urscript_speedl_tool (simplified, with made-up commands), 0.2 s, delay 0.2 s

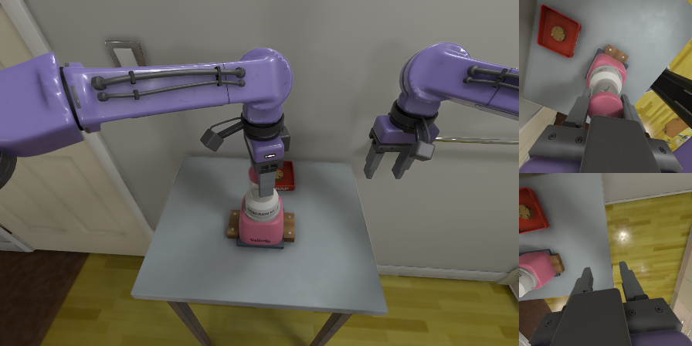R 259 386 372, 0 100 1, 100 0 -1, 50. L 5 383 345, 0 100 0, 24 0 -97, 52. Base. Camera 565, 0 73 69, 100 0 0

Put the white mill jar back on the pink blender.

right: speedl(in_tool([0.000, 0.000, 0.000, 0.00, 0.00, 0.00]), a=5)
right: rq_move(121)
left: speedl(in_tool([-0.002, -0.001, 0.003, 0.00, 0.00, 0.00]), a=5)
left: rq_move(64)
set_base([0.000, 0.000, 0.00])
